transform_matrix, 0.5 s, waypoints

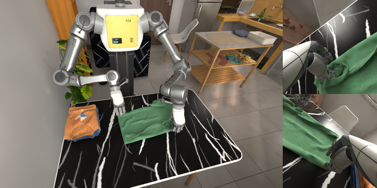R 513 -81 784, 0 0 -100, 100 8 0, 22, tips 15 32 134, 25 70 135, 6 70 135, -12 70 131. L 681 200 787, -34 -3 -94, -94 -8 34, 36, tips 14 -24 135, 25 -77 136, 6 -77 136, -11 -77 132. Base. Camera 1094 -113 1461, -71 20 -67, 23 97 4
right matrix: -0.082 0.997 -0.004 0.513 0.997 0.082 -0.003 -0.081 -0.002 -0.004 -1.000 0.784; gripper: 0.022; thumb: 0.015 0.032 0.134; index: 0.025 0.070 0.135; middle: 0.006 0.070 0.135; ring: -0.012 0.070 0.131
left matrix: 0.086 -0.936 -0.342 0.681 -0.996 -0.081 -0.029 0.200 -0.001 0.343 -0.939 0.787; gripper: 0.036; thumb: 0.014 -0.024 0.135; index: 0.025 -0.077 0.136; middle: 0.006 -0.077 0.136; ring: -0.011 -0.077 0.132
base: 0.000 0.000 0.000

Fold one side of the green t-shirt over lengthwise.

right matrix: -0.082 0.997 -0.004 0.513 0.997 0.082 -0.003 -0.081 -0.003 -0.004 -1.000 0.784; thumb: 0.016 0.031 0.134; middle: 0.006 0.070 0.136
left matrix: 0.086 -0.936 -0.342 0.681 -0.996 -0.081 -0.029 0.200 -0.001 0.343 -0.939 0.784
